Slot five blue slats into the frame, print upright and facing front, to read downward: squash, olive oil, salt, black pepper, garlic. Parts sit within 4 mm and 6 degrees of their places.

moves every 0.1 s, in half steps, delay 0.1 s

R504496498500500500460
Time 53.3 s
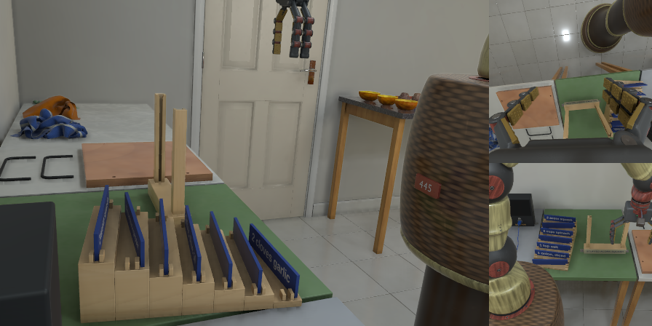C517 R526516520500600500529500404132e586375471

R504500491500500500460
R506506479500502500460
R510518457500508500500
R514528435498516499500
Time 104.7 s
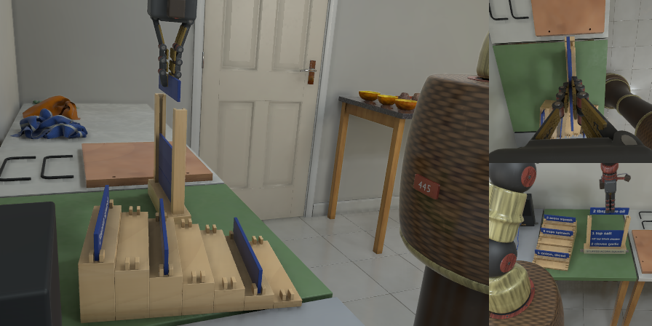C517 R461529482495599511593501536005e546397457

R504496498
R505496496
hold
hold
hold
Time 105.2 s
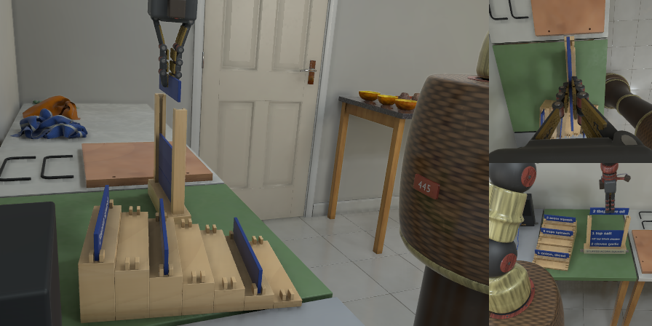C517 R461530482495599511593501536005e546396457

R503502500
R503508502
R505514504
R503518502
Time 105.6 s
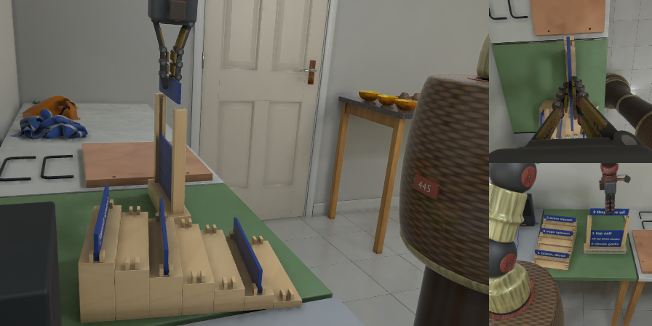C517 R461531482495599511593501536005e546397457

R504520501
R504520498
R504524498
R504534498
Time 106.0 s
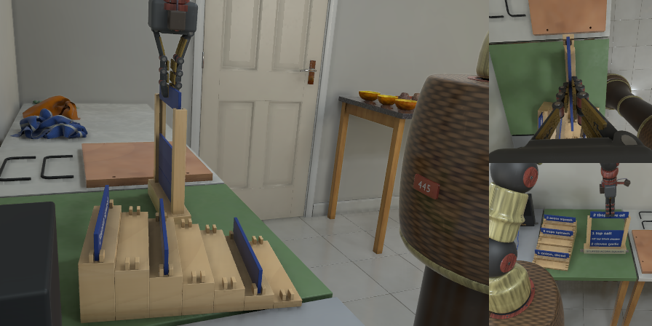C517 R461537483495599511593501536005e544400458

R504550498
R504564498
R504564498
R504554498
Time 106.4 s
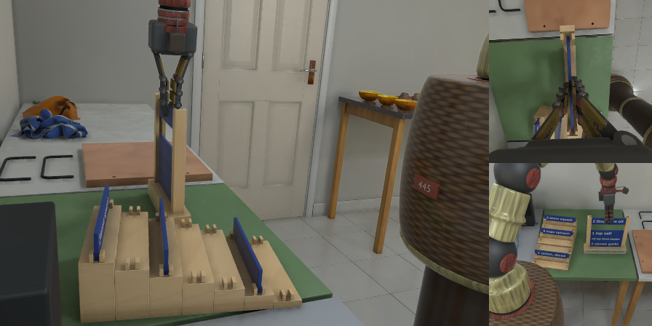C517 R461549483495599511593500536005e539407459

R504536498
R504524498500498500511
R504514498
R504510498
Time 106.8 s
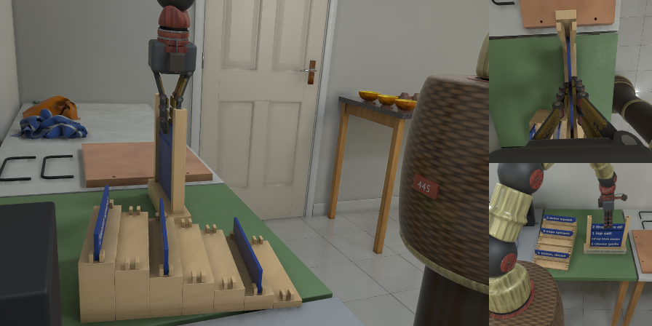C517 R461555483495599511593500537005e537411459

hold
hold
hold
hold
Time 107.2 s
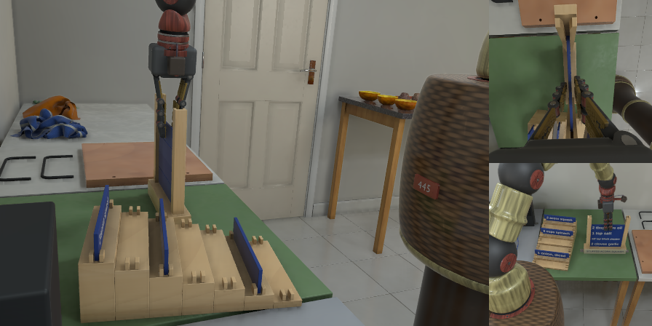C517 R462557483495599511593500537017e536412459

hold
R503484500
R503470500
R501442498
R504422495
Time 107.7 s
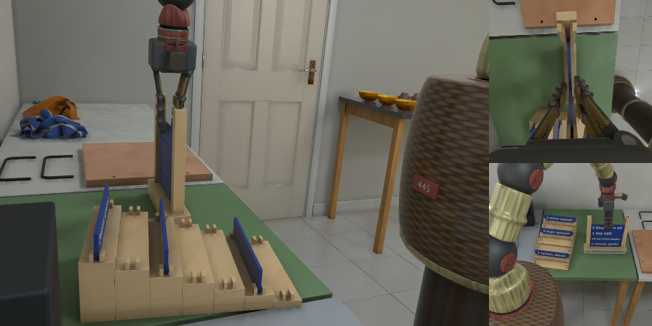C517 R462552483495599511593500537017e538409459

R499404482500502500500
R498406463
R491424436500504500500
R486450412500504500500
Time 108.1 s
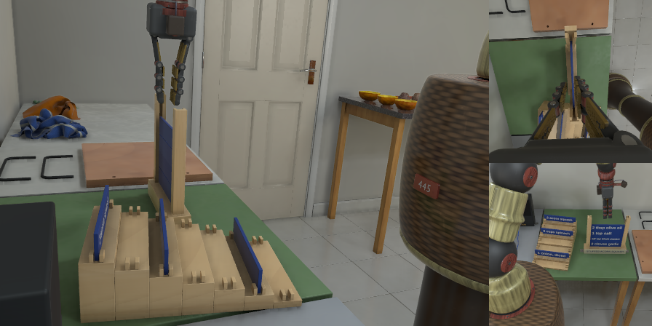C517 R461534476495599511593501536017e544399454

R486478396500506500500
R484496392500506500500
R486512392500506500500
R488518393498506499500
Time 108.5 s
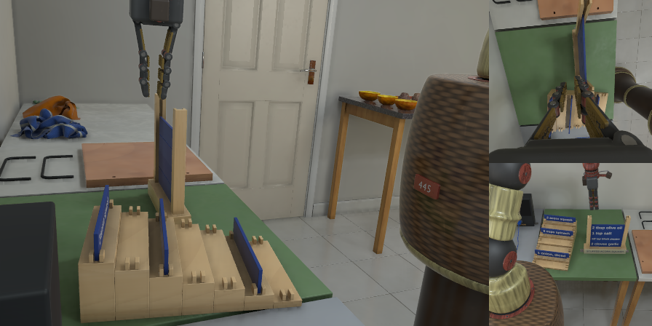C517 R457533455495599512595501532017e543399443

R488524396498506499500
R486526396500506500500
R487532398499508502500
R487536398499508502500
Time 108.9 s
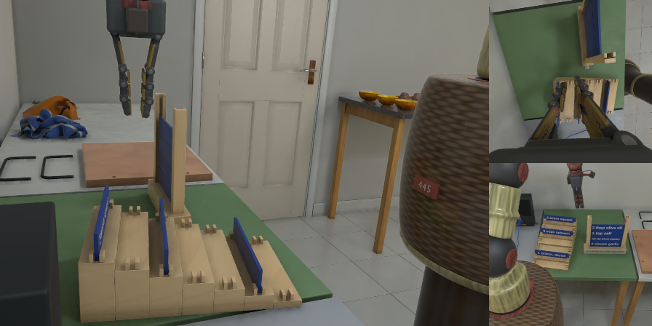C517 R453539433497599512596500527017e538405432

R488542400499506502500
R488546403500504500500
R491548413499504502500
R491550426499504502500
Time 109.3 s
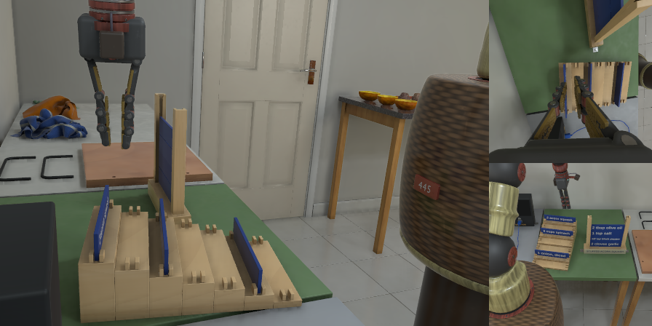C517 R450549413497599513597500523017e533414421

R494548448
R497544470
R500532490
R501520498
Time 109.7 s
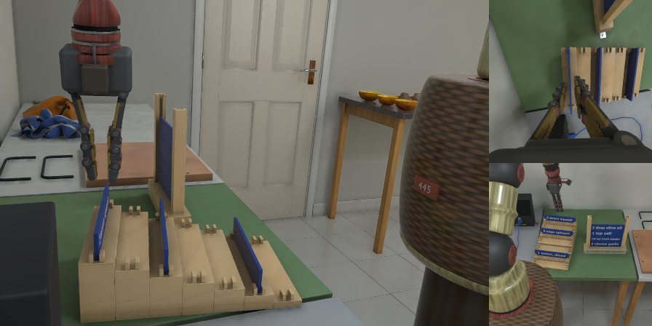C517 R449558405497599513598500522017e530422416

R502508501
hold
hold
hold
hold
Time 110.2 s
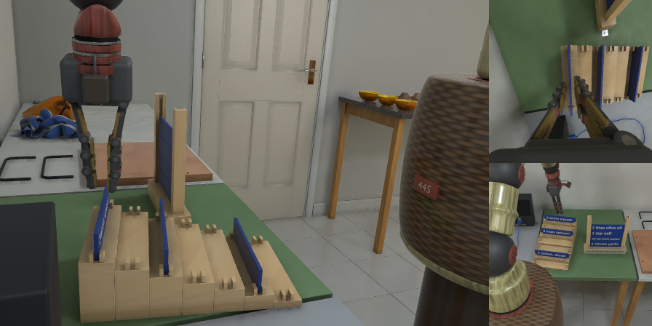C517 R449560405497599512598500522017e529423416

hold
R501496506
hold
hold
hold
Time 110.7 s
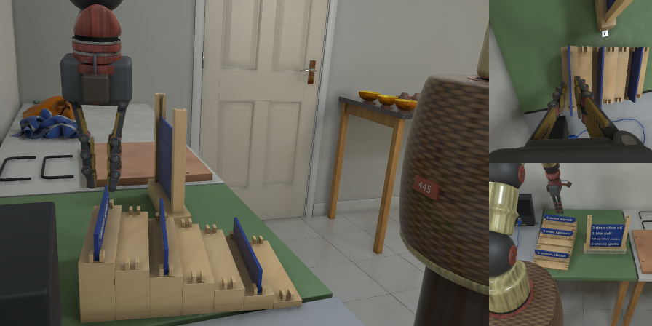C517 R449560406497599512598500522017e529423417

R502506501
R502518501
R503534500
R501544498
R502546501
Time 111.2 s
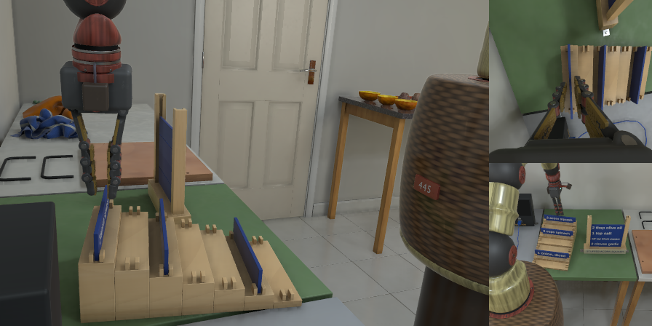C517 R449565406497599512598500522017e527428416

R502540501499500502483
R503526502
R503516502
hold
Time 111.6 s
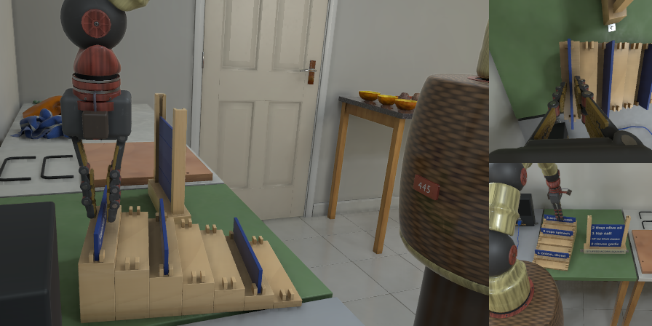C517 R449573405497599512598500522017e526432416

R502498501e481510496
hold
hold
hold
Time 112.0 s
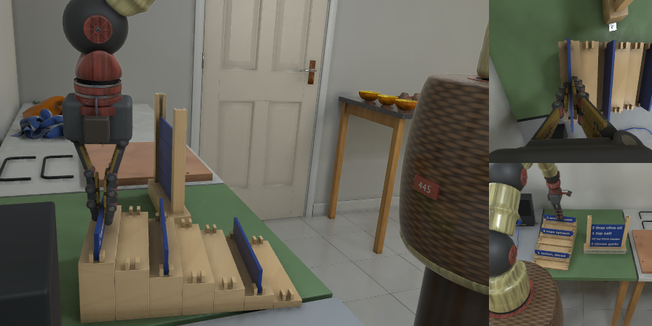C517 R449574406497599512598501522005e526432416

R502482501
R502466501
R502438504
R503418512
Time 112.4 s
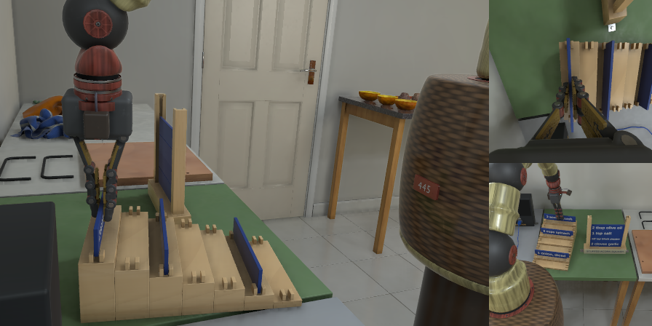C517 R448571405496599512598501522005e526430416

R506404535
R513404560500498497500
R514412581500496497500
R514420591501494498500
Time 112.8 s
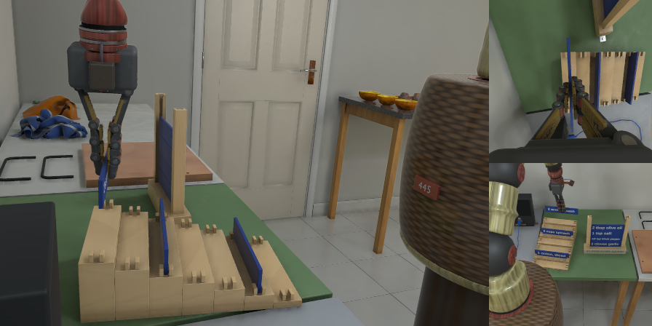C517 R450551413496599511597501523005e533414423

R515428596501494498500
R516434598501492498500
R517438600500492500500
R520444603500492500500
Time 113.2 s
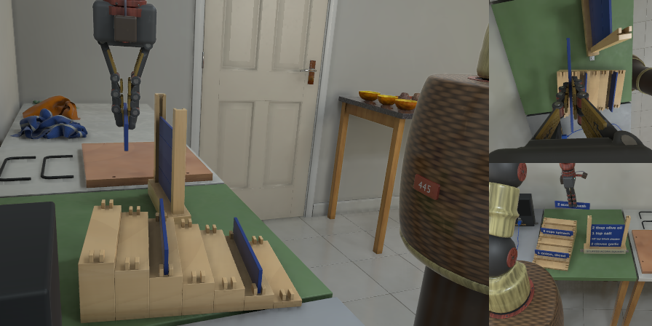C517 R453538433496599511596501528005e540403434

R520448606500494500500
R519454607501494498500
R518462609503494500500
R521474611503494500500
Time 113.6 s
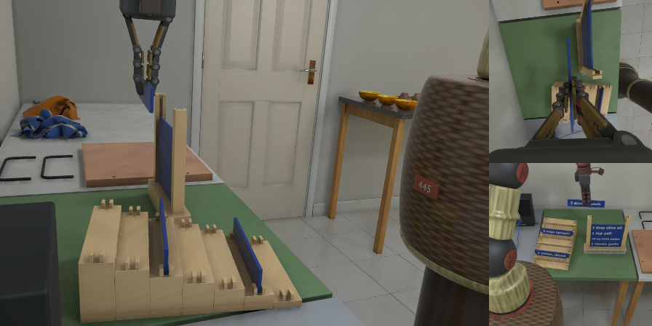C517 R457528455495599510595501533005e545396445

R522486607501494498500
R520496600500496500500
R516502585
R515506564502498501500
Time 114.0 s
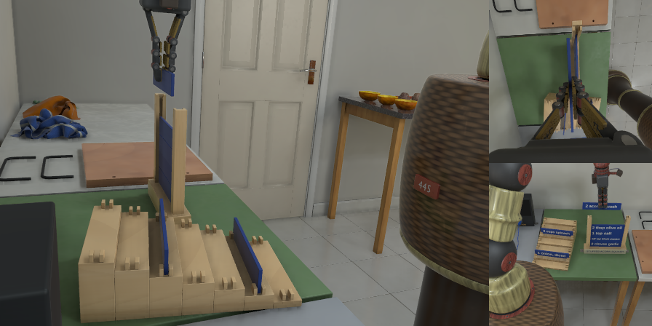C517 R460526477495599510593501536005e548395455

R509510534
R504512511
R503508500
hold
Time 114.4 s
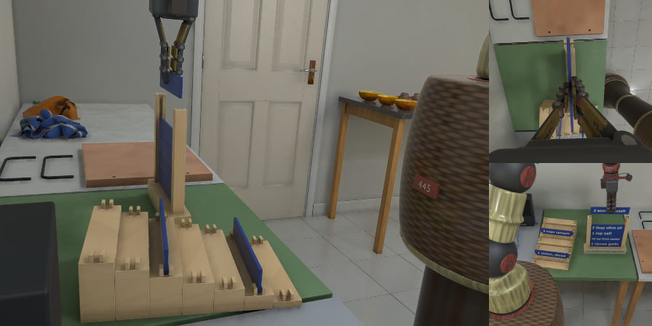C517 R461529483495599510593501537005e547397457

hold
hold
hold
hold
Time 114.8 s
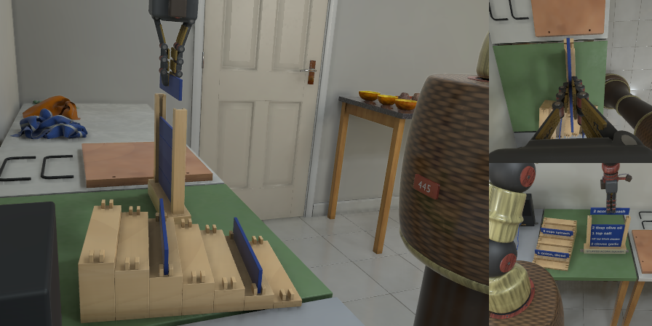C517 R462529484495599511593501537005e547397458

R504496495
hold
hold
hold
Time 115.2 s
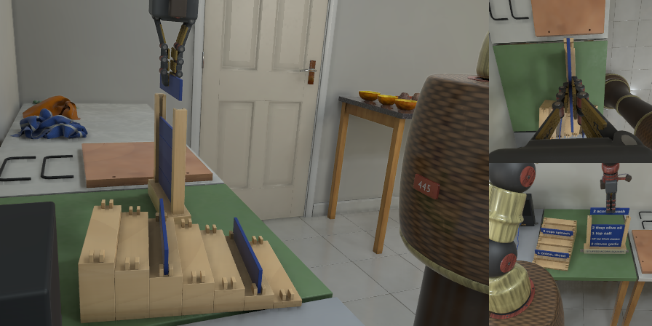C517 R462529483495599511593501537005e547397457

hold
R503502500
R501508498
R501514498
R500516500
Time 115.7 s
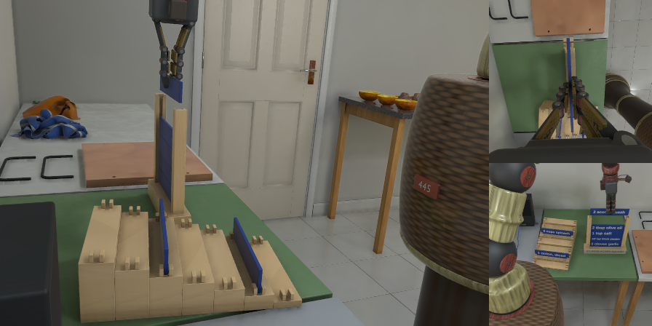C517 R461531483495599511593501537005e546397457

R503518500
R506520499
R506522499
R504526498
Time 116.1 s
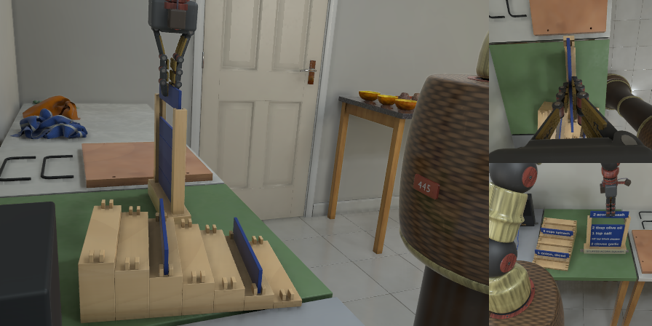C517 R461536483495599511593501537005e544400458

R502532497
R504538498
R504534498
R504524498500500500511
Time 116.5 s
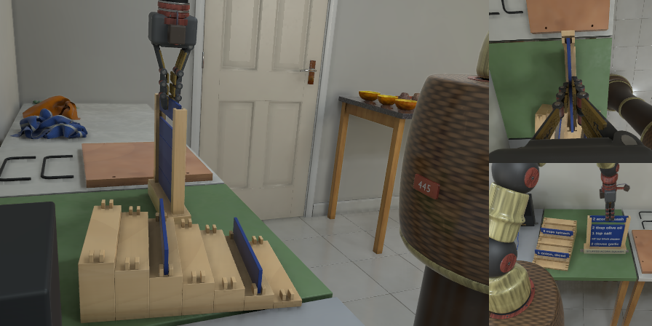C517 R461543483495599511593501537005e542404458

R504512498
R504506498
R504502498
hold
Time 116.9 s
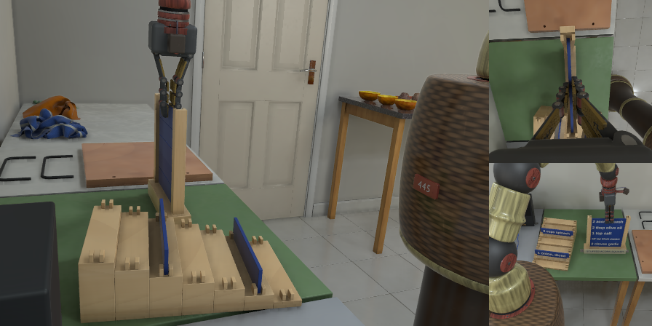C517 R461546483495599511593501537005e540406459

hold
hold
hold
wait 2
R503484500502500501523
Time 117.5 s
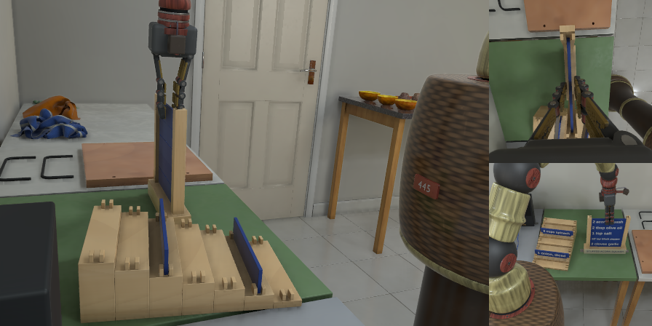C517 R461547483495599511593501537017e540406459

R503468500
R501444498
R506430499
R522434507
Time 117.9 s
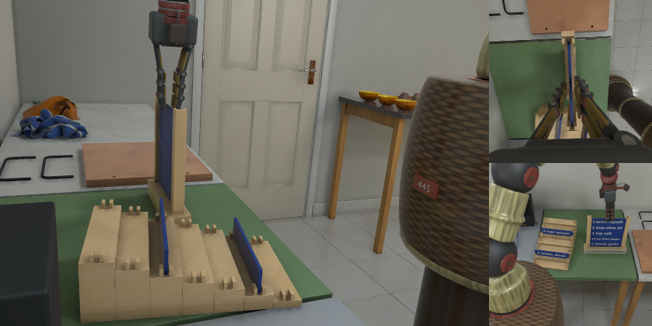C517 R461538483494599511593501537020e544401458

R546450515
R575470527
R596482535
R608494539
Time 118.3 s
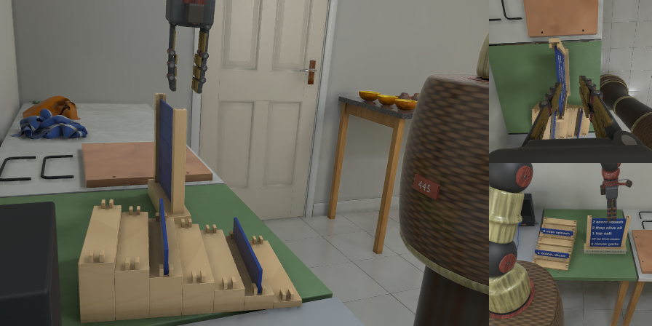C517 R475531489494599511593501537040e554392460

R605498537
R587502531
R568502523
R546502515500500497500
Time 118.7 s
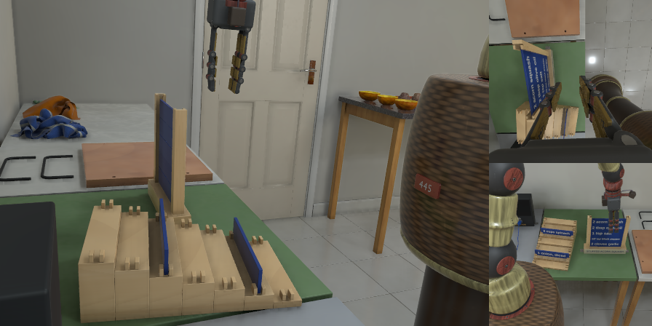C517 R493531495494599511593502537040e563386463

R528502509
R515500504
hold
hold
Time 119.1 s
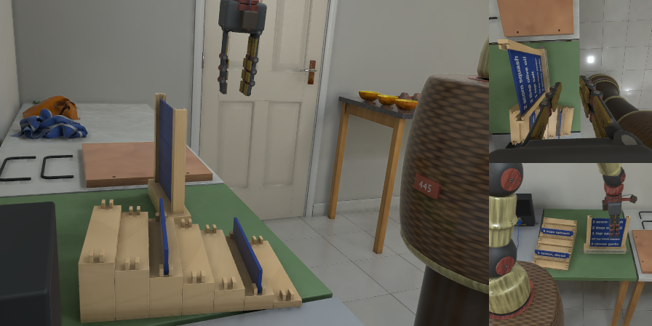C517 R496532497495599511593501537040e565385463

hold
hold
hold
hold
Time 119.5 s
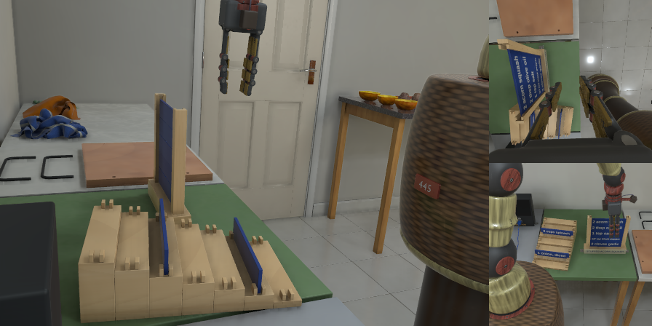C517 R496532497495599511593501537040e565385463

hold
hold
hold
